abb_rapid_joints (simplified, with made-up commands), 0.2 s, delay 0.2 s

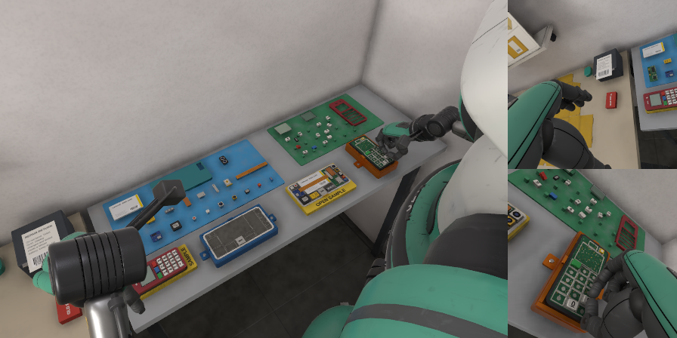R joints -48 16 34 120 31 -45 8, 219 -470 35, -1 1 -100, 90 -43 -1, 0, tips 18 38 106, 19 54 108, 7 43 74, -10 40 65, -21 39 59. L joints 19 52 0 134 49 -99 34, 415 274 340, 0 0 -100, -100 0 0, 96, tips 15 12 123, 21 -106 124, 4 -106 125, -12 -107 122, -28 -104 102. Torso joints 342. Base. Camera 116 328 812, 39 -53 -75, -83 -56 -3
T_ROB_R: MoveAbsJ [-48.3,15.9,34.1,120.2,31.0,-44.5,8.1], v10, fine, tool0;
T_ROB_R: g_MoveTo 0.0;
T_ROB_R: Set_thumb [17.6,37.6,106.3];
T_ROB_R: Set_index [18.8,54.3,108.0];
T_ROB_R: Set_middle [6.7,43.4,74.0];
T_ROB_R: Set_ring [-9.6,39.9,65.4];
T_ROB_R: Set_little [-20.9,39.3,59.5];
T_ROB_L: MoveAbsJ [19.3,52.3,0.0,134.0,48.8,-98.8,33.8], v10, fine, tool0;
T_ROB_L: g_MoveTo 96.0;
T_ROB_L: Set_thumb [15.1,12.0,123.1];
T_ROB_L: Set_index [21.1,-105.7,124.2];
T_ROB_L: Set_middle [4.0,-106.2,125.3];
T_ROB_L: Set_ring [-12.5,-106.9,121.5];
T_ROB_L: Set_little [-28.1,-104.4,102.2];
Set_torso [341.7];
Set_base [0.0,0.0,0.0];

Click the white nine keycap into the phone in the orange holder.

T_ROB_R: MoveAbsJ [-45.5,12.7,33.1,118.1,26.3,-43.9,10.2], v80, fine, tool0;
T_ROB_R: Set_thumb [17.6,41.6,106.3];
T_ROB_R: Set_index [19.6,50.9,108.0];
T_ROB_R: Set_middle [6.6,43.7,74.6];
T_ROB_R: Set_ring [-9.7,39.9,65.8];
T_ROB_R: Set_little [-20.7,39.4,60.0];
T_ROB_L: MoveAbsJ [19.9,52.2,-0.6,133.8,48.6,-99.0,34.0], v20, fine, tool0;
